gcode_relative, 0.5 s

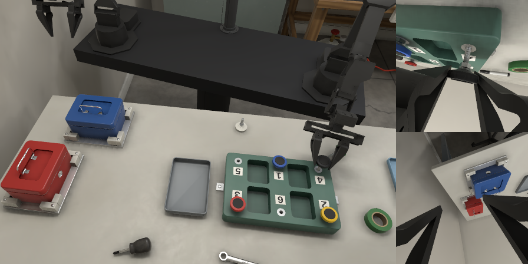R 395 -413 234, 53 13 -84, -16 99 6, 66. L 511 434 81, 82 -5 -58, 6 100 1, 36. Camera 1025 224 748, -60 -18 -78, -31 95 2

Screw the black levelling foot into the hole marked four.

T2 G91 G1 X1.9 Y3.3 Z6.5 A0.7 B-2.3 C6.7 S51.7
